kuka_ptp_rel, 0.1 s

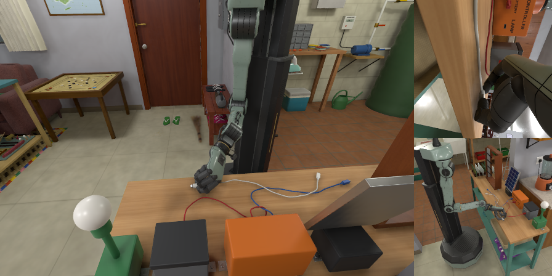R joints -34 -15 116 -33 -40 -26, 528 174 6, 72 -39 -57, 54 83 12, 3, tips 21 39 128, 24 70 130, 8 52 81, -13 49 72. Torso joints 560. Base. Camera 837 583 557, -57 -62 -55, -73 68 -1

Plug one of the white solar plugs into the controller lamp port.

PTP_REL {A1 0.34, A2 -0.09, A3 1.13, A4 1.66, A5 -0.39, A6 -1.94}
GRIP(0.0)
